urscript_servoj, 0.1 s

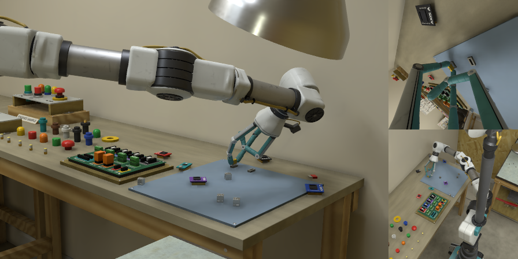R joints 88 49 -105 30 -40 91 -55, 658 -403 17, -2 61 -79, -87 -40 -28, 37, tips 0 -16 200, -38 -22 123, -13 8 201. Torso joints 282. Base. Camera -448 -1244 418, 72 66 -22, 67 -74 2
servoj([1.5276, 0.8566, -1.8322, 0.5192, -0.6950, 1.5965, -0.9538])
rq_move(200)
set_thumb([0.000, -0.016, 0.200])
set_index([-0.038, -0.022, 0.123])
set_middle([-0.013, 0.008, 0.201])
set_torso([0.282])
set_base([0.000, 0.000, 0.0000])

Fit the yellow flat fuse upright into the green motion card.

servoj([1.5242, 0.8484, -1.8341, 0.5033, -0.6941, 1.6004, -0.9589])
rq_move(222)
set_thumb([0.000, -0.010, 0.198])
set_middle([-0.006, 0.000, 0.197])
set_base([0.000, 0.000, 0.0004])
